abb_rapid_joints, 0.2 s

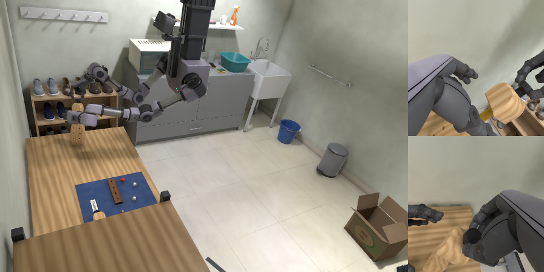R joints 42 -13 90 -10 -92 37, 663 -154 287, 13 41 -90, 90 -44 -7, 25, tips 18 25 124, 22 65 125, 5 65 125, -12 43 56, -28 41 51. L joints 52 -11 51 56 -68 6, 690 -61 239, -27 -86 -43, -95 31 -3, 96, tips 15 9 124, 26 -103 125, 5 -103 125, -16 -103 122, -39 -99 105. Torso joints 507. Base. Camera 877 1581 1200, -49 -69 -54, -86 47 18
T_ROB_R: MoveAbsJ [42.0,-13.3,90.4,-9.6,-92.1,36.6], vmax, fine, tool0;
T_ROB_R: g_MoveTo 24.9;
T_ROB_R: Set_thumb [17.5,25.2,124.3];
T_ROB_R: Set_index [22.1,65.0,125.4];
T_ROB_R: Set_middle [5.0,65.1,124.7];
T_ROB_R: Set_ring [-11.8,43.2,55.8];
T_ROB_R: Set_little [-27.8,40.6,50.6];
T_ROB_L: MoveAbsJ [51.7,-10.7,50.5,56.1,-67.8,5.6], vmax, fine, tool0;
T_ROB_L: g_MoveTo 96.0;
T_ROB_L: Set_thumb [15.3,9.4,123.9];
T_ROB_L: Set_index [25.6,-102.8,125.2];
T_ROB_L: Set_middle [5.0,-103.1,125.2];
T_ROB_L: Set_ring [-15.9,-103.5,121.7];
T_ROB_L: Set_little [-39.1,-99.0,104.9];
Set_torso [506.7];
Set_base [0.0,0.0,0.0];

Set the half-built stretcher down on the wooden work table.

T_ROB_R: MoveAbsJ [42.0,-13.3,90.4,-9.7,-92.0,36.5], vmax, fine, tool0;
T_ROB_R: g_MoveTo 9.7;
T_ROB_R: Set_thumb [19.9,57.9,111.4];
T_ROB_R: Set_index [20.1,46.4,119.5];
T_ROB_R: Set_middle [5.0,51.9,118.7];
T_ROB_R: Set_ring [-11.7,43.3,55.8];
T_ROB_R: Set_little [-27.7,40.7,50.6];
T_ROB_L: MoveAbsJ [52.2,-10.8,51.4,58.1,-68.8,9.9], vmax, fine, tool0;
T_ROB_L: Set_thumb [15.2,9.8,123.8];
T_ROB_L: Set_index [25.5,-102.7,125.3];
T_ROB_L: Set_middle [5.0,-102.5,125.1];
T_ROB_L: Set_ring [-16.2,-103.2,121.6];
T_ROB_L: Set_little [-39.7,-99.7,104.7];
